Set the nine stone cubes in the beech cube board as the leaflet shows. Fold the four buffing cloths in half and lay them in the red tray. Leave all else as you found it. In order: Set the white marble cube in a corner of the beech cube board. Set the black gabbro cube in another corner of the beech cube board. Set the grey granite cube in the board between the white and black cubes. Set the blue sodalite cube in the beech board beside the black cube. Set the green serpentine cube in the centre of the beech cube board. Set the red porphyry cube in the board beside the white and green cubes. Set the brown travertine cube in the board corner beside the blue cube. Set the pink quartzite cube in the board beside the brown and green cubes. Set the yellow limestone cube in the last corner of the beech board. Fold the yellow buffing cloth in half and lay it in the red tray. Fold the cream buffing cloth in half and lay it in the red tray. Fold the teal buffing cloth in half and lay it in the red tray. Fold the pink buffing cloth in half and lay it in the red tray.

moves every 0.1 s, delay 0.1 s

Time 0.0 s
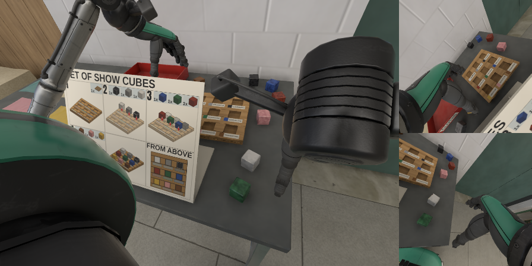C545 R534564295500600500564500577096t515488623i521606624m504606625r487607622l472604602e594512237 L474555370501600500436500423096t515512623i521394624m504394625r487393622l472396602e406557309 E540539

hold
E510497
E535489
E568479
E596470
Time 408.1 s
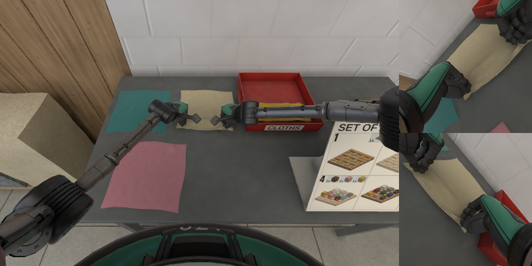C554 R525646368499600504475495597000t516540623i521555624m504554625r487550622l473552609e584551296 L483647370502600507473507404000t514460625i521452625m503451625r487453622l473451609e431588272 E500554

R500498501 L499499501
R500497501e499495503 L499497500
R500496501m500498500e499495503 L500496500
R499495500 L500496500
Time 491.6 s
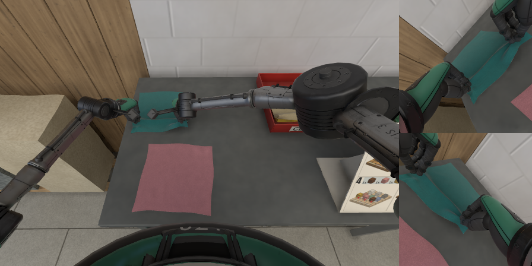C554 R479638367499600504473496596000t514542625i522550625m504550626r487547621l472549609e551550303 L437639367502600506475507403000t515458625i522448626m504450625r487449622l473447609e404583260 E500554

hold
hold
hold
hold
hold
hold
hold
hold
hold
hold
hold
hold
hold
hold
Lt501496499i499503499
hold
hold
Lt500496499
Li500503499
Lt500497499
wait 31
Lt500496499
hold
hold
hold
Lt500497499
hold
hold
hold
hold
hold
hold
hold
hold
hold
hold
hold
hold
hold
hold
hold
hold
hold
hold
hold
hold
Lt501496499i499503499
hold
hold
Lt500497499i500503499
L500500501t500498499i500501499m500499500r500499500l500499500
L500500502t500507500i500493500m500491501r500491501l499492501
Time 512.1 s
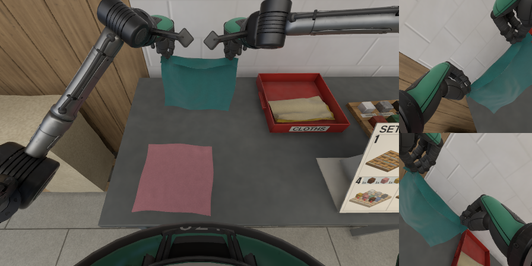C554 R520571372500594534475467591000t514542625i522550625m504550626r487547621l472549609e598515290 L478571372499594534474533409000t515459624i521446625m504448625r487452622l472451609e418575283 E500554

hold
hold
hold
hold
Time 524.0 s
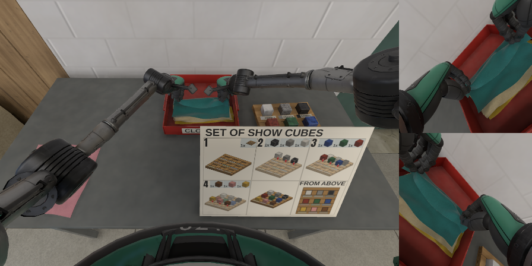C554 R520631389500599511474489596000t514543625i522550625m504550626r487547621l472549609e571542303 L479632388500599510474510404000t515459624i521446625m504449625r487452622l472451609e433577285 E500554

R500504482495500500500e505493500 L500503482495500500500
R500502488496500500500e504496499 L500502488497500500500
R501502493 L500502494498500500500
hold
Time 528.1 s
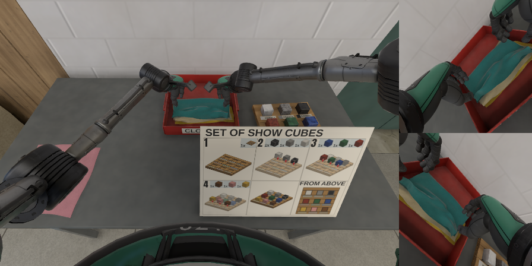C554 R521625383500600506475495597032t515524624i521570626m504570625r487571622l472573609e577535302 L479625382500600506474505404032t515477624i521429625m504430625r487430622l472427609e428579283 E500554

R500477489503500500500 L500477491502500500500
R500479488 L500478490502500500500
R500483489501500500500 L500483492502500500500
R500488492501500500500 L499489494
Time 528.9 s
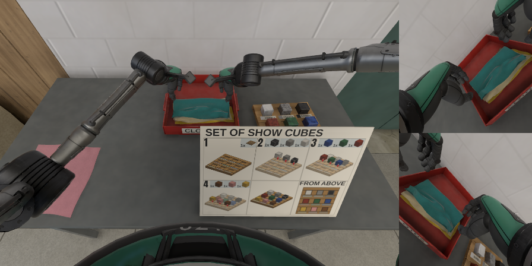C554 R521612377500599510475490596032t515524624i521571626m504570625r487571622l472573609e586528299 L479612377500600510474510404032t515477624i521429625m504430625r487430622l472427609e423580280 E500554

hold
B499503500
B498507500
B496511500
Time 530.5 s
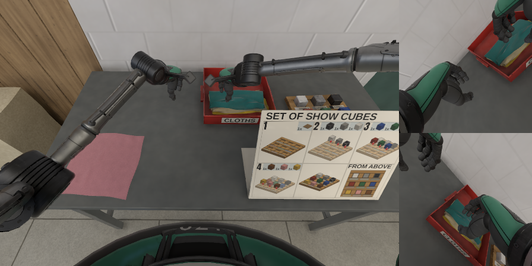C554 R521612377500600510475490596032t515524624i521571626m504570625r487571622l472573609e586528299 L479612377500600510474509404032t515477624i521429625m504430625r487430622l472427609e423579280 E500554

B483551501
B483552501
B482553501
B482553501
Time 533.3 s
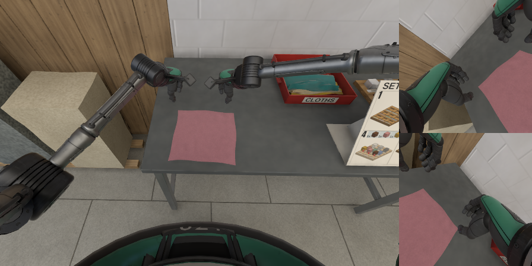C554 R521613374501599510475490596033t515523624i521571626m504571625r487572622l472574609e587529299 L479614374500600510474509404033t515477624i521429625m504429625r488429622l472426609e423580279 E500554

R500515469499502501500 L499515471499501500500
R500516466e510507494 L499516469499501500500
R499517466499501500500 L499516468499502500500
R499516467498501500500 L499517468
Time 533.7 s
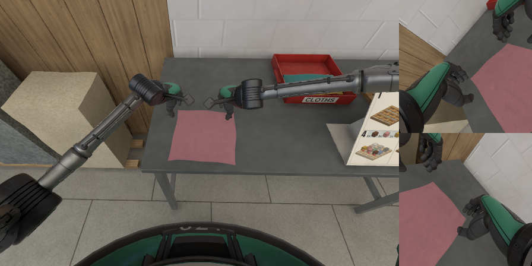C554 R520619362500600509477491597041t515519624i521575626m504575625r487576622l472578609e591532296 L478619364500600509472509404041t515481624i521425625m504425625r487424622l472422609e417584271 E500554

R499516467498501501500 L500517469498501499500
R500516467 L500517470498501499500
R499517466499501500500e506511494 L499516470499501500500
R499517466499501500500e503509496 L499516469499502500500
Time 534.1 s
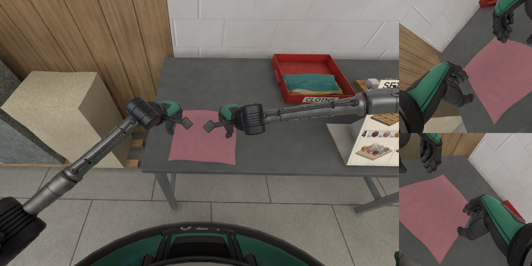C554 R520626348499600507478493597042t515519624i521575626m504575625r487576622l472578609e595537293 L478627350502600507470507405042t515481624i521425625m504425625r487424622l472422609e412588261 E500554

R499515468499501501500 L499516470
R499513475 L500513476499501500500
R499509483499501500500 L500509483
R500504491 L500505492
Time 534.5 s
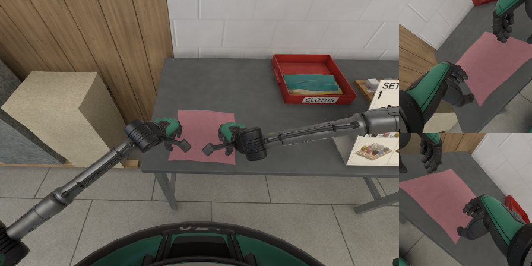C554 R520634334499600506480494598042t515519624i521575626m504575625r487576622l472578609e597542291 L478634337502600506468506405042t515481624i521425625m504425625r487424622l472422609e408589252 E500554

R500501497
hold
L500499500
hold
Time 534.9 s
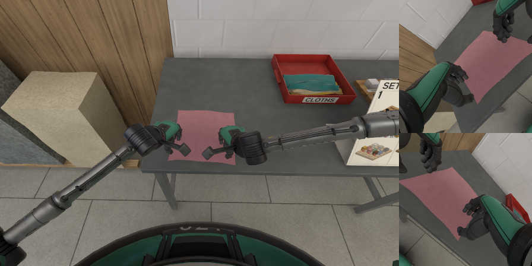C554 R520635332499600505481495598042t515519624i521575626m504575625r487576622l472578609e597543290 L478635335502600505468506405042t515481624i521425625m504425625r487424622l472422609e408589250 E500554

hold
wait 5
R501503501 L501503501
R502506502499500500500 L503507503499500500500
R503509502 L503509504
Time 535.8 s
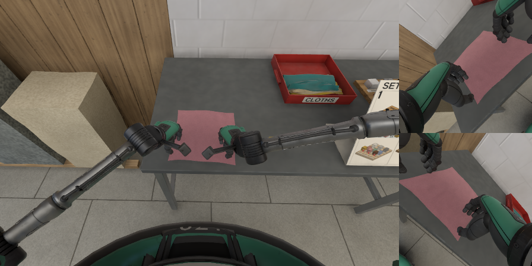C554 R520635333499600505481495598042t515519624i521575626m504575625r487576622l472578609e597543290 L478635335502600505468506405042t515481624i521425625m504425625r487424622l472422609e408589250 E500554

R504510503499500500500 L503511504
R504511503499500500500 L503512503
R503512502499500500500 L503512502
R502512501499500500500 L502512502499501500500
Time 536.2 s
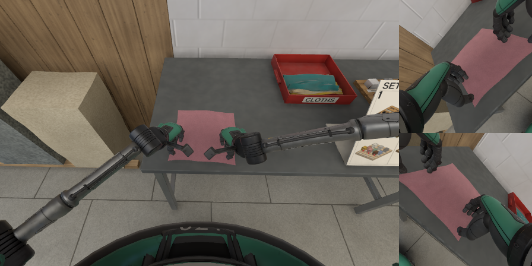C554 R522639334499600504480496598042t515519624i521575626m504575625r487576622l472578609e597545290 L479640337502600505468505405042t515481624i521425625m504425625r487424622l472422609e410590251 E500554

R501511501499500500500e495502503 L501513501
R500511501 L501513501500500500500
R500511500 L500512500
R500509499 L500509500
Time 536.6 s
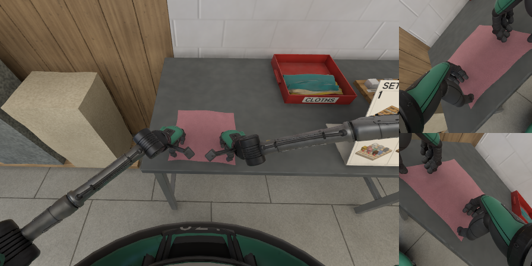C554 R522645334499600502480498598042t515519624i521575626m504575625r487576622l472578609e595547291 L480645337501600504468504405042t515481624i521425625m504425625r487424622l472422609e412591251 E500554

R500506500 L500507500
hold
hold
hold
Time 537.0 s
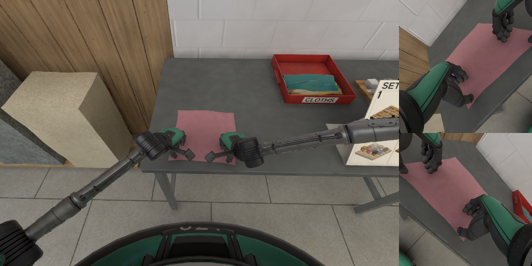C554 R522647335499600502481498598042t515518624i521575626m504575625r487576622l472578609e594549291 L480648338502600504468504405042t514481624i521425625m504425625r487424622l472422609e413591252 E500554

Rt501503501i500496500m500497500r500497500l500497500 Lt501496500i500502500m500502500r500503500l500504500
Rt501509501i500491500m500491500r500491500l500491500 Lt501490500i500508500m500508500r500509500l500509500
Rt501512500i500487500m500488500r500488500l500488500 Lt501487500i500512500m500512500r500513500l500513500
Rt501514500i500491500m500488500r500488500l501489500 Lt501499500i500512500m500512500r500511500l500511500
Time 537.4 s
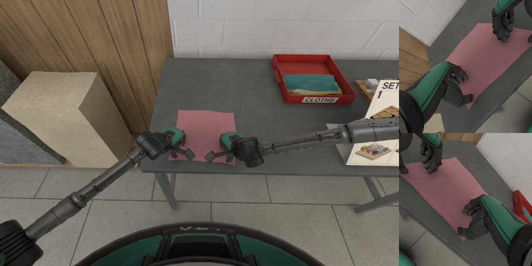C554 R522647335499600502480498598040t514518624i521573626m504574625r487574622l472576609e594548291 L480648338502600504468504405040t514481624i521426625m504426625r487426622l472425609e413591252 E500554

Rt501501499i500493500m500494500r500494500l501495500 Lt501494499i500501500m500500499r500504500l500504500
Rt501507498i500497499m500499499r500494500l500494500 Lt502487498i500502499m500500499r500503500l501503500
Rt502512497i500494498m501499499r500494500l500493500 Lt501495500i500503500m500503500l501501500
Rt502518497i500494498m501497499 Lt502494499i500504500m500502501r500504500l500504500
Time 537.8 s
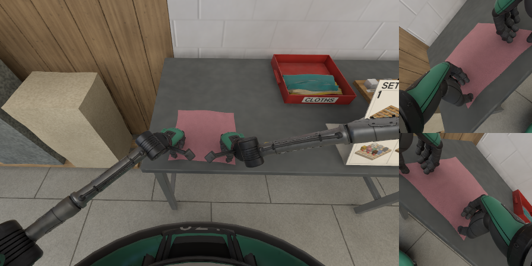C554 R522647335499600502481498598025t514521625i521561626m504561625r487561622l472563609e594548292 L480648338501600503468504405029t514479625i521435625m504435624r487438622l472436609e413591252 E500554

Lt502489498i500505499m500503500r500504500l500504500
Lt501495499i500501500m500502500r500499500l500499500
Ri500499500r500499500 Lt501491499i500501500m500501500r500502499l500502500
Ri500499500r500498500l500499500 Lt501496500i500499501m500501501r500498500l500497500
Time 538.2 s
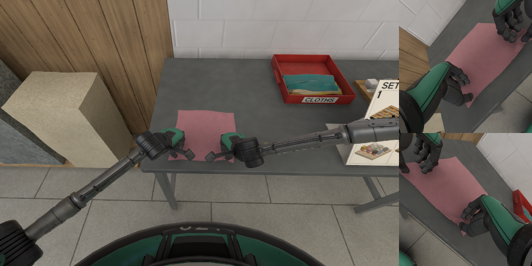C554 R522647335499600502480498598010t515532623i521555624m505559624r487556622l472557609e594549292 L480648338501600503468504405024t514479625i521441625m504438625r487442622l472440609e413591252 E500554

Rt501505499i500498500m500499500 Lt501491499i500501500m500501500r500503500l500503500
Rt501505499l500499500 Lt501494499i500499500m500501500r500498500l500498500
Rt501506499m500498500r500499500l500499500 Lt502489498i500502499m500501499r500504500l500504500
Ri500499500r500499500l500498500 Lt501494499i500499500r500498500l500498500
Rt500503499r500498500 Lt502489499i500502500m500501500r500504500l500504500
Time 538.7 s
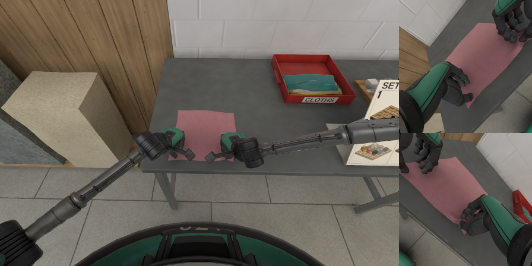C554 R522647335499600502480498598005t515536623i521553624m505558624r487554622l472556609e594549291 L480648338501600503468504405024t514479625i521440625m504440625r487441622l472439609e413591252 E500554

Rt500501500l500498500 Lt502485498i500504499m500502500
Rt500499501i500500501 Lt502484497
Rt500499501i500501501 Lt502484497i500504499m500502499r500502500l501502500
Rt500499501m499500501r500499500 Lt501494499i500498501m500500501r500499500l500498500
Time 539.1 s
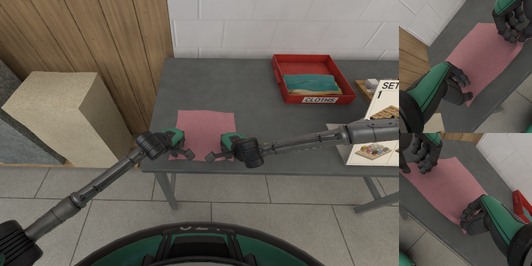C554 R522647335499600502481498598003t515537623i521553624m505556624r487552622l472554609e594549291 L480648338501600503468504405018t514476625i521443624m504441625r487445622l472443609e413591252 E500554

Rl500499500 Lt501494499i500500501m500501500r500501500l500501500
R501503500t500499500r500498500 Lt500499500i500498500m500499500r500498500l500498500
Rm500499500l500498500 Lt501494499i500502499m500501499r500502500l500502500
Lt501491498i500503499m500502499l500502500
Rt500499501 Lm500502500
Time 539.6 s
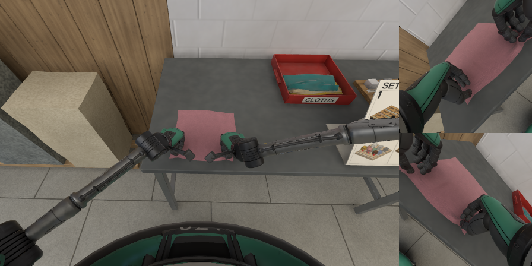C554 R522647335499600502480497598004t515536623i521554625m504556625r487550622l472553609e594549291 L480648338502600504468504405010t515469624i521444624m504442624r487445622l472443609e413591252 E500554

Lt500499501i500494501m500496501r501494499l500494500
Lr501494499l500494500
Lt500503502m500496501r500493500l500494500
Rr500499500 Lt500503502
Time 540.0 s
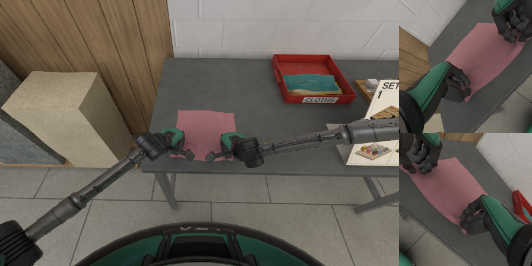C554 R522647335499600502480497598004t515536624i521554625m504556625r487550622l472551609e594549291 L480648338502600504468504405008t515465624i521441625m504441625r488442621l472440609e413591252 E500554

Ri500499500 Lt500503501
Lt500504501
hold
Rm500499500
Lt500504501
hold
Rl500499500 Lt500505501
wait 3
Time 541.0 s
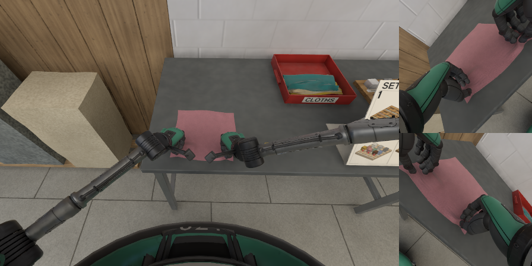C554 R522647335499600502480498598003t515536624i521553625m504555625r487549622l472551609e594549291 L480648338502600504468504405011t515466624i521439625m504439625r487439621l472438609e413591252 E500554

hold
Lt500505501
Lt500508500i500498500m500498500r500498500l501497500
Lt501515500i500493500m500492500r500492500l501492500
L499503499t501522500i500487501m500487500r500489500l500489500
Lt501525500i500488501m500488500r500488500l500489500
Lt500522499i500492500m500491500r500488500l500492500
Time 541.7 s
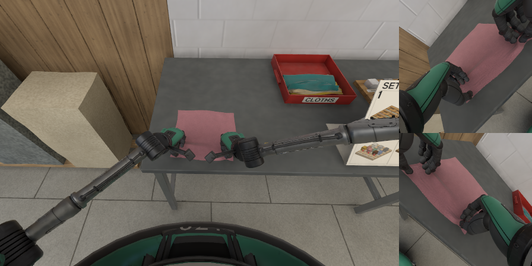C554 R522647335499600502480498598003t515536624i521553625m504555625r487549622l472551609e594549291 L480648338502600504468505406031t516476624i521430626m504430625r487431621l472428609e413591251 E500554

Lt500517499m500496500r500490500
Lm500499500r500497500
Lt500499501i500505499m500503499r500506500l500503500
Lt500482500i500511498m500506499r500510500l500506500
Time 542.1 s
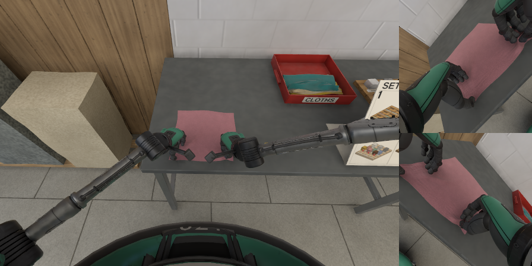C554 R522647335499600502480498598003t515536624i521553625m504555625r487549622l472551609e594549291 L480648338502600504468504405049t516489623i521425625m504424625r487421621l473423609e413591251 E500554

Lt501471496i499515497m500508498
Lt500502501i500498501m500499501r500498500l500497500
Lt500503501i500490502m500495501r500494500l500494500
Rt500499500 Lt499512502r500495500
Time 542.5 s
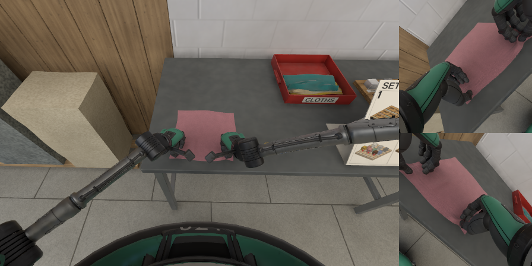C554 R522647335499600502481497598003t515536624i521553625m504555625r487549622l472551609e594549291 L480648338502600504468504405023t516472622i521436623m504430624r487429621l472427610e413591252 E500554

Lt499510501
Lt499510502i500498500
L499503499499500501500t499510502
L499503499498500501500t499511502
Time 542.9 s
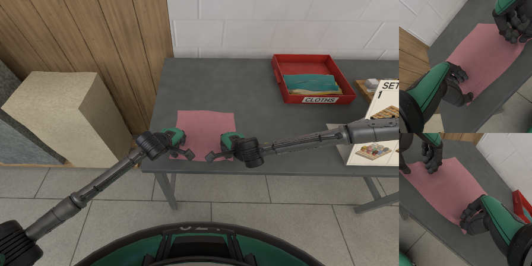C554 R522647335499600502480498598003t515536624i521553625m504555625r487549622l472551609e594549291 L480648338502600504468504405038t515478624i521425625m504425625r487424621l472422609e413591251 E500554

L499503499497500501500
L499503499497500501500t500511501
Lt500510500
hold
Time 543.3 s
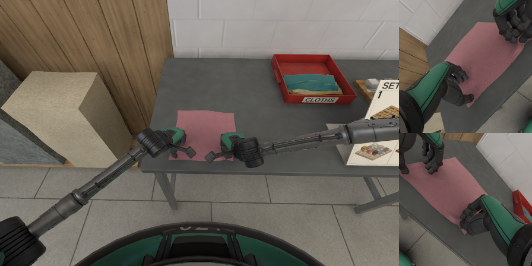C554 R522647335499600502480498598003t515536624i521553625m504555625r487549622l472551609e594549291 L480648338501600501468501405041t515481625i521425625m504425625r487424621l472422609e414591253 E500554

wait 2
L499503499t500504500
L499504499
Lt501503500
Lt501502500
Lt501501500
Lt501500500
Li500501500
Lt501499500
Lt501498500
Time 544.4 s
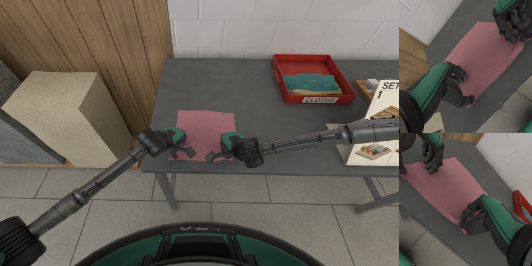C554 R522647335499600502480497598003t515536624i521553625m504555625r487549622l472551609e594549291 L480648338501600501468501405046t515485624i521424625m504425625r487424621l472422609e414591253 E500554

hold
Lt501497500
Lt501496500
hold
Lt501495500
Li500502500
Lt502494500
hold
Lt502493499
Li500503500
L499503500t502493499
L499502499t501495500
Li500503500
